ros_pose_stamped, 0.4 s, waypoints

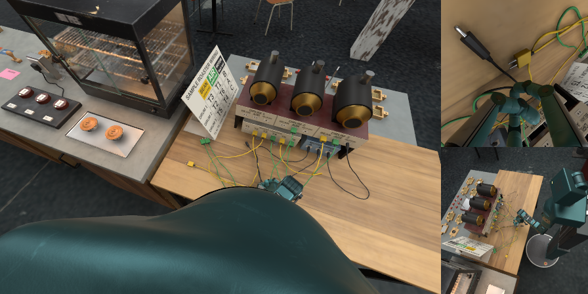R 410 -81 31, 48 39 -79, 61 49 62, 12, tips 0 29 106, 6 3 148, -6 3 148. Base. Head 19 60. Camera 93 22 851, 47 16 -87, 33 -94 0
pose: {position: {x: 0.4100, y: -0.0813, z: 0.0310}, orientation: {x: 0.408, y: 0.853, z: 0.294, w: 0.140}}
gripper: {position: 0.0121}
thumb: {thumb_x: 0.0000, thumb_y: 0.0294, thumb_z: 0.1062}
index: {index_x: 0.0059, index_y: 0.0034, index_z: 0.1484}
middle: {middle_x: -0.0059, middle_y: 0.0034, middle_z: 0.1483}
base: {forward: 0.0000, left: 0.0000, turn_left: 0.000}
head: {pan: 0.334, tilt: 1.052}

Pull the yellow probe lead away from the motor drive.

pose: {position: {x: 0.4017, y: -0.0880, z: 0.0309}, orientation: {x: 0.401, y: 0.856, z: 0.296, w: 0.137}}
gripper: {position: 0.0100}
thumb: {thumb_x: 0.0000, thumb_y: 0.0294, thumb_z: 0.1041}
index: {index_x: -0.0050, index_y: -0.0030, index_z: 0.1412}
middle: {middle_x: 0.0045, middle_y: -0.0032, middle_z: 0.1411}
